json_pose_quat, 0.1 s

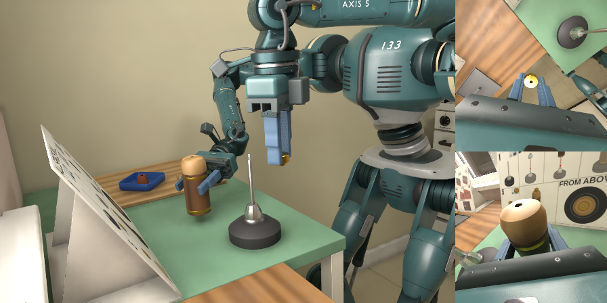R 616 -101 945, 88 39 -27, 40 -92 -2, 56. L 609 217 1085, 0 -1 -100, -88 -47 0, 26. Base. Camera 966 655 1247, -50 -83 -26, -84 53 -9
{"right": {"position": [0.616, -0.101, 0.945], "rotation": [0.130, -0.780, -0.159, -0.591], "gripper": 0.056}, "left": {"position": [0.609, 0.217, 1.085], "rotation": [0.004, 0.857, -0.515, 0.002], "gripper": 0.026}, "base": [0.000, 0.000, 0.000]}

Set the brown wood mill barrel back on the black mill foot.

{"right": {"position": [0.616, -0.101, 0.991], "rotation": [0.130, -0.780, -0.160, -0.591], "gripper": 0.040}, "left": {"rotation": [0.003, 0.857, -0.515, 0.002], "gripper": 0.012}}
